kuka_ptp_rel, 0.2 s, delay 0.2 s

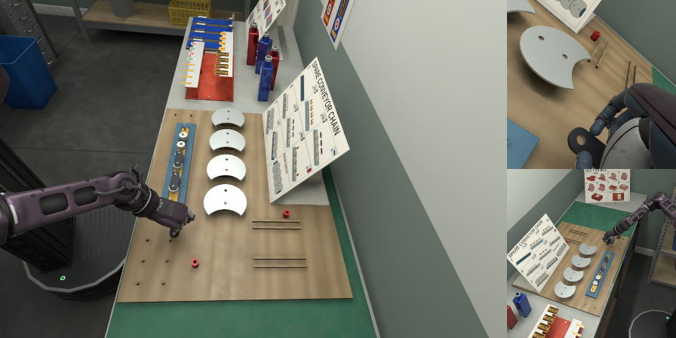R joints 89 76 -121 105 38 -41 81, 471 -380 889, 2 5 -100, 94 -35 0, 11, tips 15 22 91, 15 54 92, 5 38 53, -9 35 47, -18 35 43. Torso joints 710. Base. Camera 500 -714 1527, 27 56 -78, 95 -31 11

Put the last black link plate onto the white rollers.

PTP_REL {A1 1.81, A2 -2.64, A3 -1.04, A4 2.69, A5 -0.71, A6 -3.39, A7 3.53}
GRIP(0.0)
